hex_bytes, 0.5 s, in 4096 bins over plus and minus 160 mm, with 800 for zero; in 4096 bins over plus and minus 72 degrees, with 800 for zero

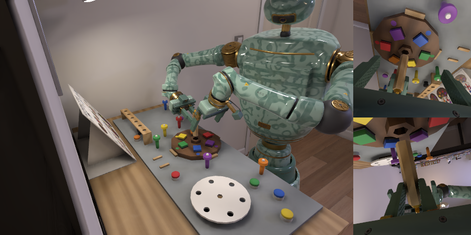R 53 407 799, 49 34 -80, 85 0 52, 24. L 91 386 712, -25 89 39, -84 0 -55, 110. Base. Camera 550, -2 45 89, 100 5 0

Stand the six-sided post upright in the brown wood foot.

84F80081E7FF7FC80CE25800800800800800800000800800800
